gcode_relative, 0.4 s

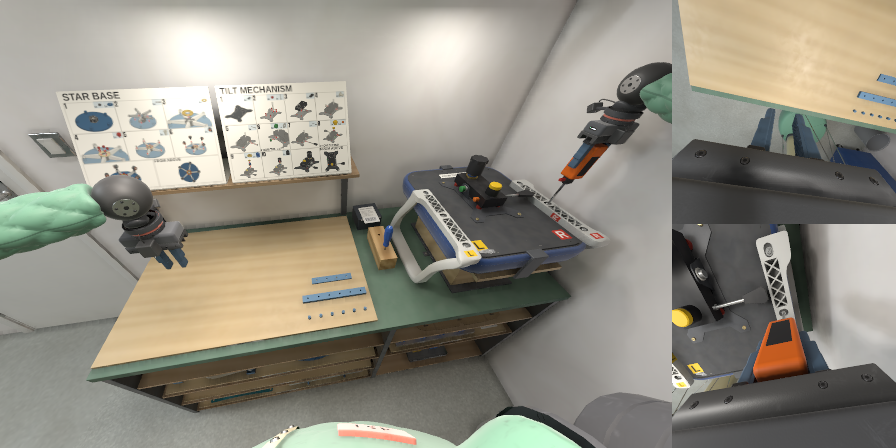R 691 -820 1197, 0 0 -100, 6 -100 0, 42. L 535 369 1060, 0 0 -100, 6 -100 0, 26. Base. Head -6 43. Camera 141 -9 1531, 72 -7 -69, -10 -100 0

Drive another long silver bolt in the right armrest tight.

T1 G91 G1 X-0.6 Y-0.6 Z-0.6 A-0.1 B0.0 C0.0 S31.8
